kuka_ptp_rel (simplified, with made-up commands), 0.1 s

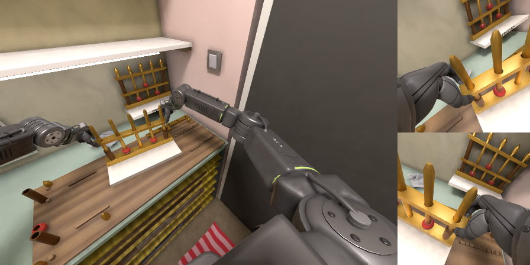R joints 75 30 -66 64 68 -57 33, 704 -140 182, -2 31 -95, 100 8 1, 27, tips 12 20 104, 20 60 105, 5 60 105, -9 36 47, -18 36 43. L joints 104 36 -118 78 83 -36 62, 678 164 182, 3 -30 -95, -100 -8 -1, 27, tips 12 -20 104, 20 -59 105, 6 -60 105, -9 -36 47, -18 -35 43. Torso joints 734. Base. Camera 130 -39 591, 66 -34 -67, -46 -89 0

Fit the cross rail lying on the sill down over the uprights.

R: PTP_REL {A1 -0.80, A2 -0.07, A3 -0.16, A4 -0.08, A5 -0.38, A6 0.84, A7 0.05}
R: GRIP(12.0)
L: PTP_REL {A1 -0.67, A2 -0.25, A3 -0.61, A4 -0.23, A5 -0.82, A6 0.98, A7 0.81}
L: GRIP(12.2)
